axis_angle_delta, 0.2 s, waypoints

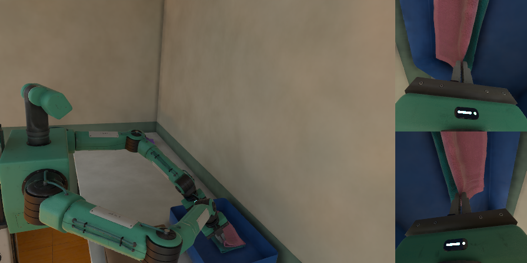R 741 -276 59, 52 1 -86, 86 0 52, 5. L 737 -77 58, 51 -1 -86, -86 1 -51, 4. Base. Camera 131 -1118 889, 43 84 -32, 90 -42 11

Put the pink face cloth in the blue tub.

right position: -1.1 0.1 -1.0; rotation: -0.08 -0.99 -0.06 0.5; gripper: 0.0
left position: -1.1 0.1 -1.0; rotation: -0.26 -0.97 0.00 0.6; gripper: 0.0
base: 0.0 -0.1 0.0
